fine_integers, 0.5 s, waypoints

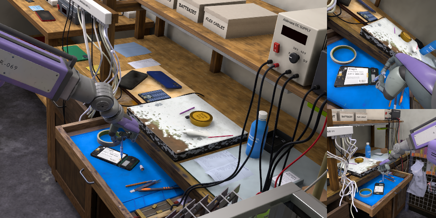R 451 337 96, -12 3 -99, 71 70 -7, 0, tips 18 39 103, 19 55 103, 7 33 70, -8 29 64, -17 31 57. Camera 773 -899 934, -14 87 -48, 97 21 10
45055,33728,9630,-11670,-27854,350,0,1770,3885,10332,1932,5544,10309,684,3264,7012,-763,2924,6428,-1716,3119,5692

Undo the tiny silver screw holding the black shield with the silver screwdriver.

44994,33674,9317,-12011,-27519,348,0,2061,5755,8984,2323,4018,9234,679,3263,6997,-781,2937,6282,-1633,3149,5810
